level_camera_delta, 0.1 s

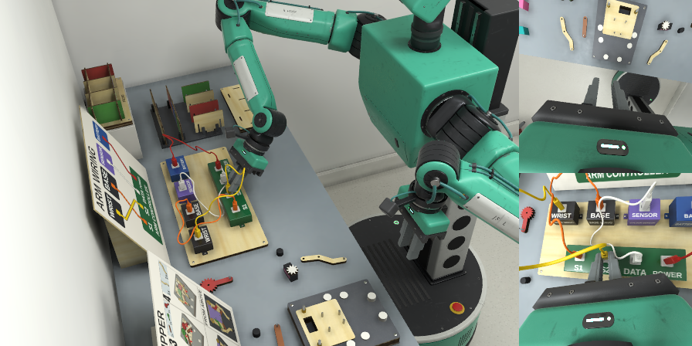R -141 1076 1146, -55 77 -32, -50 1 87, 11. L 244 883 741, -13 99 -3, -31 -1 95, 25. Base. Camera 1143, -4 67 74, 100 6 0

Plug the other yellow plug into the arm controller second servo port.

R500502500501500500489 L500500500 B500500500
